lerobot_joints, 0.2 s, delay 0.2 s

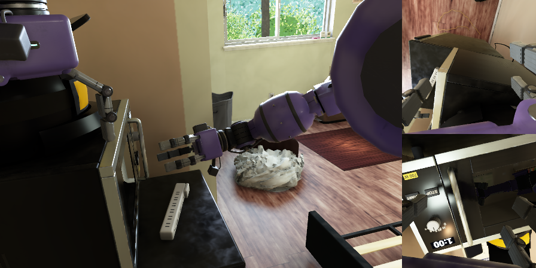R joints 126 66 -106 79 -139 -41 -104, 791 8 130, 30 95 -7, -86 30 42, 128. L joints 162 92 -89 103 117 -110 48, 549 265 310, 0 0 -100, 0 100 0, 128. Torso joints 179. Camera 173 296 451, 77 -53 -36, -59 -81 -7
{"right_j1.pos": 126.4, "right_j2.pos": 65.8, "right_j3.pos": -106.5, "right_j4.pos": 79.2, "right_j5.pos": -139.1, "right_j6.pos": -40.8, "right_j7.pos": -103.5, "right_grip.pos": 100, "left_j1.pos": 162.4, "left_j2.pos": 91.8, "left_j3.pos": -88.6, "left_j4.pos": 102.8, "left_j5.pos": 117.3, "left_j6.pos": -110.2, "left_j7.pos": 48.3, "left_grip.pos": 100, "t1.pos": 179.0}

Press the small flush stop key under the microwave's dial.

{"right_j1.pos": 126.4, "right_j2.pos": 61.1, "right_j3.pos": -105.4, "right_j4.pos": 75.2, "right_j5.pos": -138.7, "right_j6.pos": -39.5, "right_j7.pos": -102.7, "right_grip.pos": 100, "left_j1.pos": 162.4, "left_j2.pos": 91.8, "left_j3.pos": -88.6, "left_j4.pos": 102.8, "left_j5.pos": 117.3, "left_j6.pos": -110.2, "left_j7.pos": 48.3, "left_grip.pos": 100, "t1.pos": 179.0}
